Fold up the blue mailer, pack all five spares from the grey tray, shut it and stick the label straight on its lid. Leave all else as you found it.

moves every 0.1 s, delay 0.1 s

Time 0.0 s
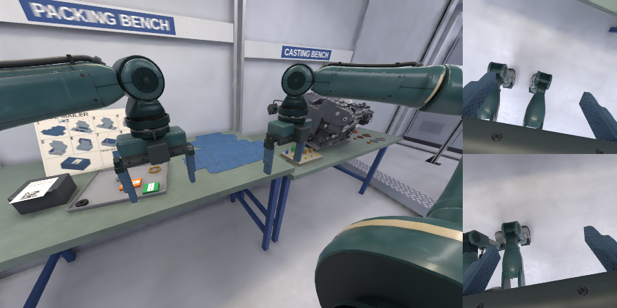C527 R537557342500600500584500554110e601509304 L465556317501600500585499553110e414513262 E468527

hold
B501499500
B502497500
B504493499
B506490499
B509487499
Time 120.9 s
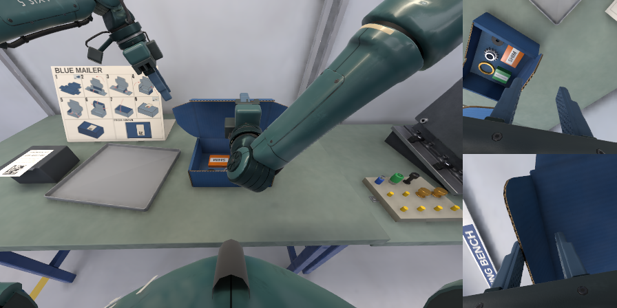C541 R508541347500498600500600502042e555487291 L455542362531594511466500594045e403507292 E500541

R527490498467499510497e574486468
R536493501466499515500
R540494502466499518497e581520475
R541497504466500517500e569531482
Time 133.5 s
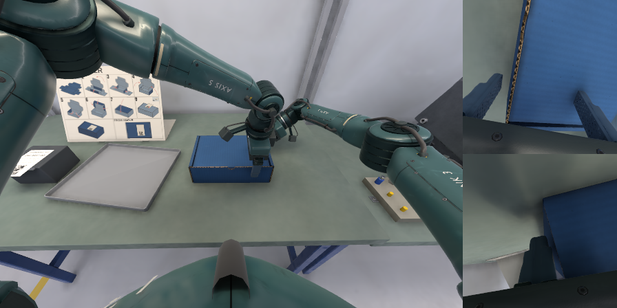C541 R519592375419557489510494401000e579547309 L517585338500598520497480598094e455500300 E500541

R523484509502502500510 L500488499499500500478
R533473508505502497507 L498476501499501499500
R539464505509499493513 L492470504501502498481
R539457496513493487500 L472476511506506495500
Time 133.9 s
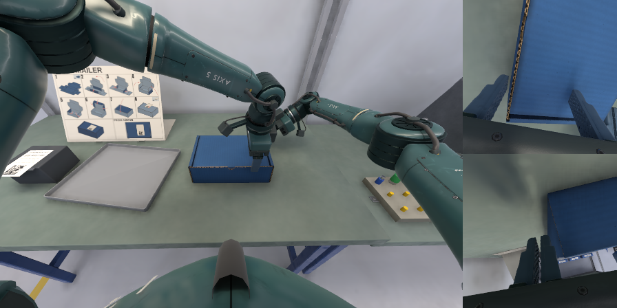C541 R528585378420559493507498400004e583543308 L517580338500598520498480598075e453498298 E500541

R537454486515488481517 L453484517511510491494
R540457481516484479500e525455480 L444490520514512489500
R548465479516481479504e523460477 L443493520514513489495
R558479479515480480500 L442494520514513489500e420519482
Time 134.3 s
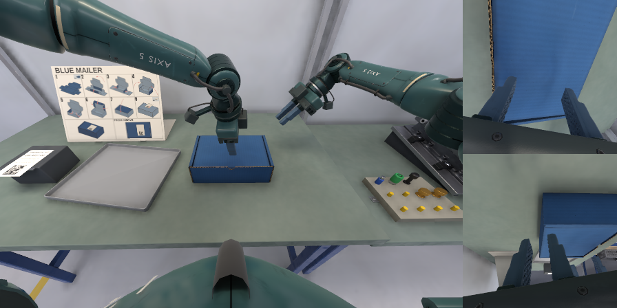C541 R546566373438578497525517405021e595525301 L499572345515593533507466594060e430493294 E500541

R563491478513479481505 L441494521514513488496e419533478
R564497479512479482500 L443495520513513488500e425546474
R566498479512478482504 L441494520514512489495e433553468
R563497480511479483500 L441493520514512489500e445554465
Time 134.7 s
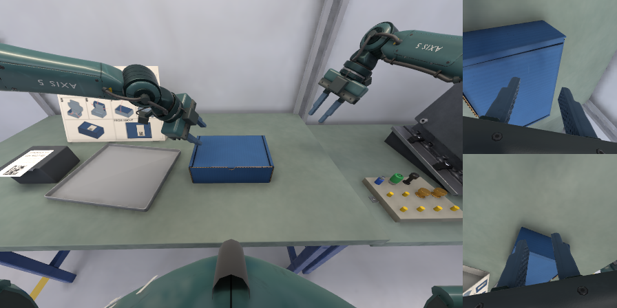C541 R572560364464593502558524422030e607516290 L474569354539580546517444581051e395506284 E500541

R557497482510481484500 L443493520514513489495e458557467
R547499485508485487500 L442494520514512489500e469557470
R535499490506489490500 L441494519514512490495e481550478
R518499495503494494500 L443493518514512490500
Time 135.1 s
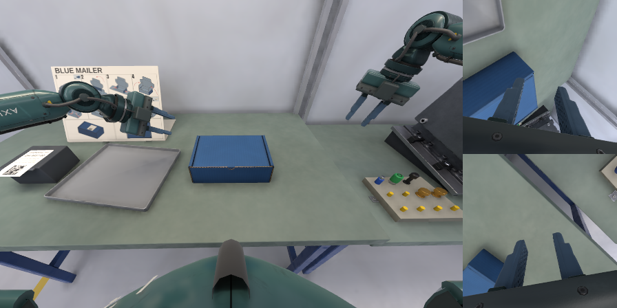C541 R597559356485598510582518446034e618515277 L448566362561560552519425564041e375531270 E500541

R506500498501498498500 L443493517514513489496
L447493516514512490500
L451493515513511491500
L458494513511510492500
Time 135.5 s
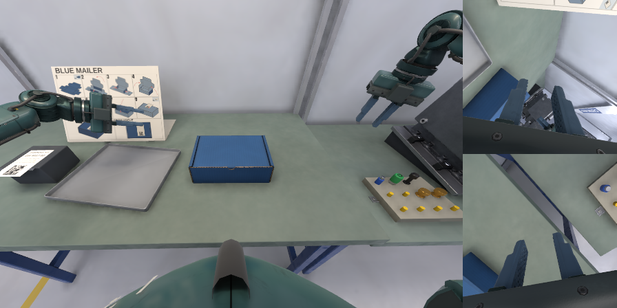C541 R602558354490599513586515452034e620516274 L423562370578538549516411544032e374543268 E500541

L465495511509508493500
L480497507505504496500
L494499503502501499497
L500500501501500500497
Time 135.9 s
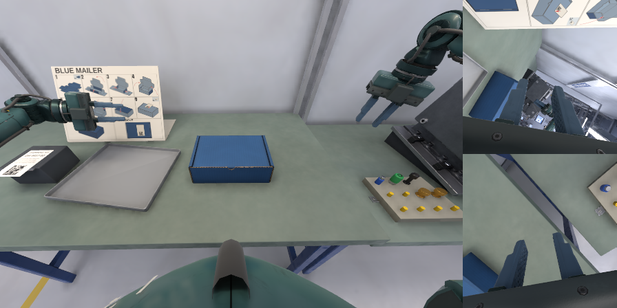C541 R602558354490599513586515451034e620516274 L408560374587523544510405530032e379547277 E500541

L500500500500500500497
hold
hold
hold
B499502505
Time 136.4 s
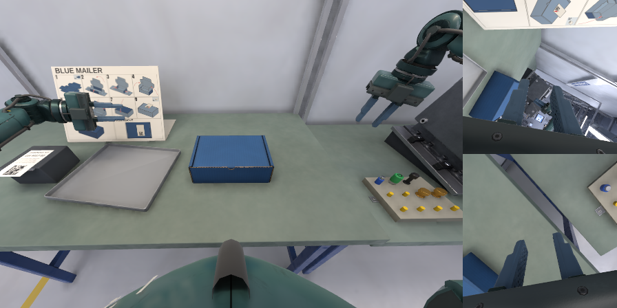C541 R602558355490599513586515451034e620516274 L408560374587523543510405529029e379548278 E500541

B496508514
B492516526
B489523537
R499499500 B486527545
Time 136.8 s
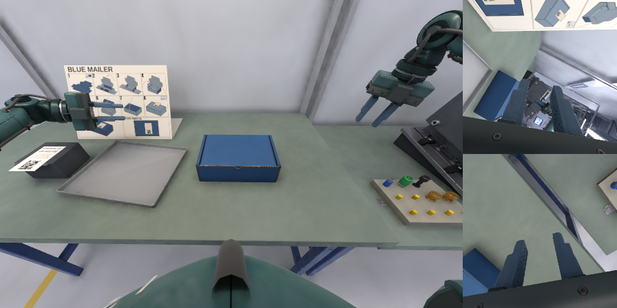C541 R602559355489599513586515451034e617516276 L408560374587523543511405529029e377548275 E500541

B485530550
L500500500 B484531553
B484531553
B484530550
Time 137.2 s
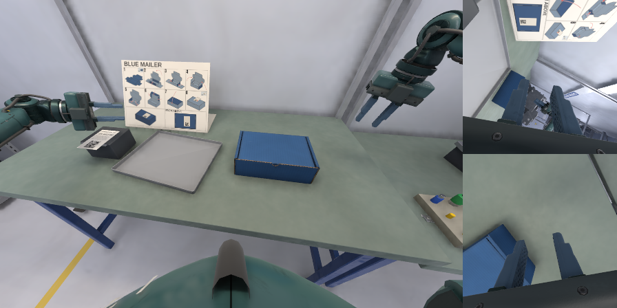C541 R602559355490599512586515451034e617516276 L408560374587523544510405529029e377548274 E500541

B486526544
B489521536
B493515525
B496508514
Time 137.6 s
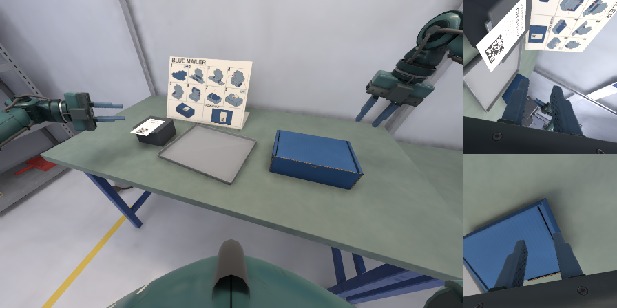C541 R602558355490599512586515451034e620516275 L408560374587523544510405529029e380548278 E500541

hold
hold
hold
hold
